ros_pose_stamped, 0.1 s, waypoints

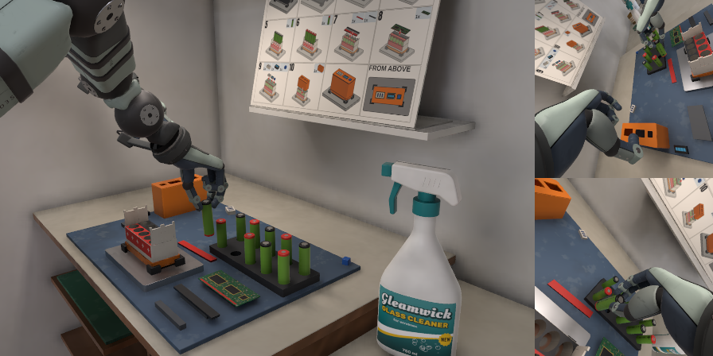R 535 5 117, 7 1 -100, 100 5 7, 11, tips 13 27 105, 20 50 105, 5 51 106, -8 34 50. L 544 262 186, 0 0 -100, -70 71 0, 31, tips 12 -9 91, 13 -70 92, 5 -37 62, -8 -34 55. Base. Camera 192 -672 378, 55 79 -28, 81 -58 -2
right_pose: {position: {x: 0.5345, y: 0.0049, z: 0.1173}, orientation: {x: 0.687, y: 0.726, z: 0.030, w: 0.023}}
right_gripper: {position: 0.0109}
right_thumb: {thumb_x: 0.0130, thumb_y: 0.0268, thumb_z: 0.1047}
right_index: {index_x: 0.0199, index_y: 0.0498, index_z: 0.1052}
right_middle: {middle_x: 0.0051, middle_y: 0.0508, middle_z: 0.1055}
right_ring: {ring_x: -0.0081, ring_y: 0.0339, ring_z: 0.0504}
left_pose: {position: {x: 0.5439, y: 0.2624, z: 0.1858}, orientation: {x: -0.379, y: 0.925, z: -0.001, w: 0.002}}
left_gripper: {position: 0.0313}
left_thumb: {thumb_x: 0.0124, thumb_y: -0.0093, thumb_z: 0.0910}
left_index: {index_x: 0.0126, index_y: -0.0698, index_z: 0.0917}
left_middle: {middle_x: 0.0052, middle_y: -0.0366, middle_z: 0.0622}
left_ring: {ring_x: -0.0084, ring_y: -0.0340, ring_z: 0.0553}
base: {forward: 0.0000, left: 0.0000, turn_left: 0.000}

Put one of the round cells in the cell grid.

right_pose: {position: {x: 0.4691, y: 0.0651, z: 0.1526}, orientation: {x: 0.685, y: 0.725, z: 0.053, w: 0.047}}
right_gripper: {position: 0.0000}
right_thumb: {thumb_x: 0.0137, thumb_y: 0.0381, thumb_z: 0.1011}
right_index: {index_x: 0.0190, index_y: 0.0452, index_z: 0.1041}
right_middle: {middle_x: 0.0048, middle_y: 0.0437, middle_z: 0.1027}
right_ring: {ring_x: -0.0081, ring_y: 0.0349, ring_z: 0.0478}
left_pose: {position: {x: 0.5443, y: 0.2631, z: 0.1863}, orientation: {x: -0.381, y: 0.925, z: 0.000, w: 0.004}}
left_gripper: {position: 0.0315}
left_thumb: {thumb_x: 0.0123, thumb_y: -0.0092, thumb_z: 0.0909}
left_index: {index_x: 0.0123, index_y: -0.0699, index_z: 0.0916}
left_middle: {middle_x: 0.0052, middle_y: -0.0367, middle_z: 0.0623}
left_ring: {ring_x: -0.0083, ring_y: -0.0340, ring_z: 0.0554}
base: {forward: 0.0000, left: 0.0001, turn_left: 0.000}
